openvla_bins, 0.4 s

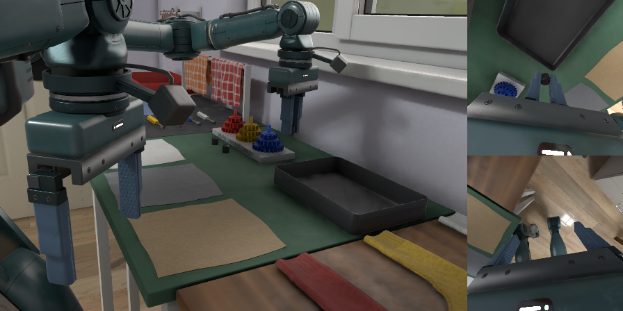R -125 73 390, -3 95 32, -23 30 -92, 110. L 114 -57 836, -3 95 32, -65 22 -73, 17. Base. Camera 327, 3 -95 -32

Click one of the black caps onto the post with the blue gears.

128 128 128 128 128 128 255 121 113 173 127 180 146 0 128 128 128
